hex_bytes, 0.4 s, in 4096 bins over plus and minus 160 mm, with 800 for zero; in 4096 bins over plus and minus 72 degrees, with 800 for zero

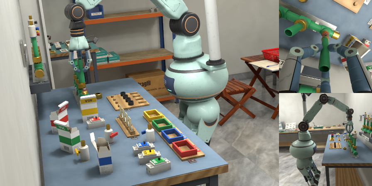R -291 384 1617, -1 100 -1, 17 -1 -99, 15, tips 0 -16 146, 12 7 146, -14 8 146. Base. Camera 574, -2 30 95, 100 8 0

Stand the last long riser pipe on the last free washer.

81D7F385E7FF8027FCFFF800800800800800800800800800800800800
